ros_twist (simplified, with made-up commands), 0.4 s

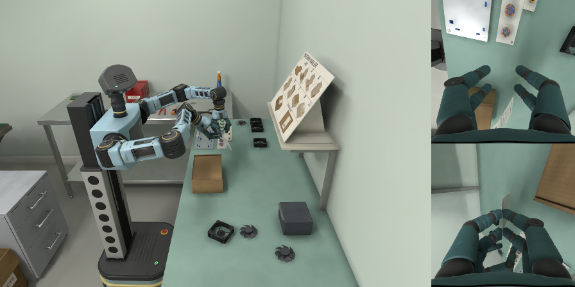R 514 100 990, 73 15 -67, -65 -14 -74, 0, tips 18 -6 131, 19 5 131, -19 4 130, -19 -7 130. L 523 224 951, 5 1 -100, 98 21 5, 40, tips 19 28 131, 19 -28 131, -19 -28 132, -19 28 131. Base. Camera 578 -1252 1698, -5 87 -49, 100 4 -3

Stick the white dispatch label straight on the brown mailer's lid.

right_twist: {linear: {x: 0.000, y: -0.003, z: -0.001}, angular: {x: 0.00, y: 0.00, z: 0.00}}
right_gripper: {position: 0.000}
right_thumb: {thumb_x: 0.000, thumb_y: 0.000, thumb_z: 0.000}
right_index: {index_x: 0.000, index_y: 0.000, index_z: 0.000}
right_middle: {middle_x: 0.000, middle_y: 0.000, middle_z: 0.000}
right_ring: {ring_x: 0.000, ring_y: 0.000, ring_z: 0.000}
left_twist: {linear: {x: 0.000, y: -0.003, z: 0.000}, angular: {x: 0.00, y: 0.00, z: 0.00}}
left_gripper: {position: 0.040}
left_thumb: {thumb_x: 0.000, thumb_y: 0.000, thumb_z: 0.000}
left_index: {index_x: 0.000, index_y: 0.000, index_z: 0.000}
left_middle: {middle_x: 0.000, middle_y: 0.000, middle_z: 0.000}
left_ring: {ring_x: 0.000, ring_y: 0.000, ring_z: 0.000}
cmd_vel: {linear: {x: 0.000, y: 0.000}, angular: {z: 0.000}}
